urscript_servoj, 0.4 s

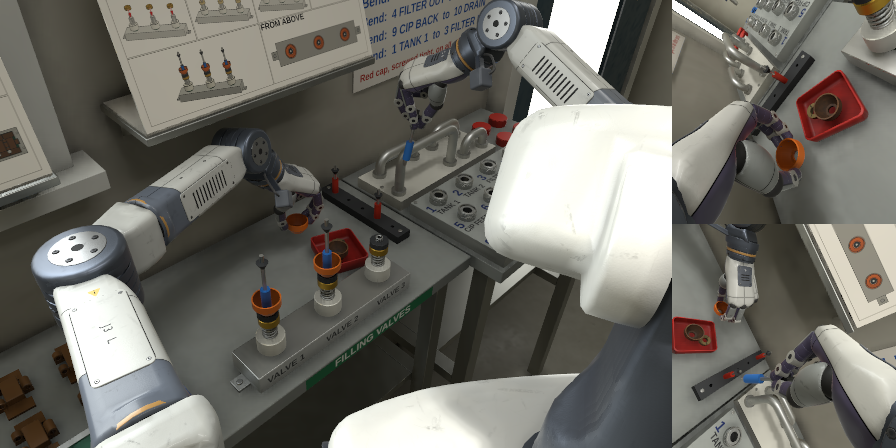R joints 94 13 -63 44 90 -70 -43, 750 -48 1053, 25 1 -97, 37 92 11, 0, tips 15 38 125, 23 47 124, 6 52 126, -10 41 60, -22 40 55. L joints 86 32 -87 63 97 -52 -38, 726 165 869, 18 11 -98, -49 87 0, 34, tips 15 -21 124, 24 -71 126, 6 -70 125, -10 -41 58, -22 -41 52. Torso joints 591. Base. Camera -88 152 1484, 79 -6 -61, -8 -100 0
servoj([1.6372, 0.2185, -1.1051, 0.7669, 1.5743, -1.2265, -0.7498]) # right
rq_move(255) # right
set_thumb([0.015, 0.038, 0.125]) # right
set_index([0.023, 0.047, 0.124]) # right
set_middle([0.006, 0.052, 0.126]) # right
set_ring([-0.010, 0.041, 0.060]) # right
set_little([-0.022, 0.040, 0.055]) # right
servoj([1.4946, 0.5606, -1.5142, 1.0986, 1.6998, -0.9105, -0.6553]) # left
rq_move(164) # left
set_thumb([0.015, -0.021, 0.124]) # left
set_index([0.024, -0.071, 0.126]) # left
set_middle([0.006, -0.070, 0.125]) # left
set_ring([-0.010, -0.041, 0.058]) # left
set_little([-0.022, -0.041, 0.052]) # left
set_torso([0.591])
set_base([0.000, 0.000, 0.0000])

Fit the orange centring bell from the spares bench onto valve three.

servoj([1.6377, 0.2187, -1.1051, 0.7663, 1.5747, -1.2276, -0.7499]) # right
rq_move(254) # right
set_thumb([0.017, 0.044, 0.122]) # right
set_index([0.023, 0.048, 0.125]) # right
set_middle([0.006, 0.051, 0.125]) # right
set_little([-0.021, 0.040, 0.055]) # right
servoj([1.5644, 0.5848, -1.5114, 1.3749, 1.7004, -0.9715, -0.5654]) # left
rq_move(203) # left
set_thumb([0.016, -0.033, 0.122]) # left
set_index([0.023, -0.064, 0.124]) # left
set_middle([0.006, -0.065, 0.123]) # left
set_ring([-0.010, -0.042, 0.056]) # left
set_little([-0.021, -0.041, 0.051]) # left
set_torso([0.590])
